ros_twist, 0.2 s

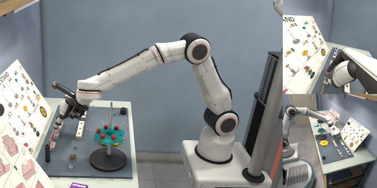R 751 -24 73, 47 0 -88, 0 -100 0, 0, tips 21 51 176, 23 81 177, 9 64 90, -14 60 80, -31 59 73. Base. Camera 543 1112 721, -11 -91 -40, -99 8 9

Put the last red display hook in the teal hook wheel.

twist: {linear: {x: -0.058, y: 0.015, z: 0.172}, angular: {x: 0.00, y: 0.00, z: -0.10}}
gripper: {position: 0.000}
thumb: {thumb_x: 0.000, thumb_y: 0.000, thumb_z: 0.000}
index: {index_x: 0.000, index_y: 0.008, index_z: 0.003}
middle: {middle_x: 0.000, middle_y: -0.003, middle_z: 0.016}
ring: {ring_x: 0.002, ring_y: -0.003, ring_z: 0.013}
little: {little_x: 0.002, little_y: -0.003, little_z: 0.012}
cmd_vel: {linear: {x: 0.000, y: 0.000}, angular: {z: 0.00}}
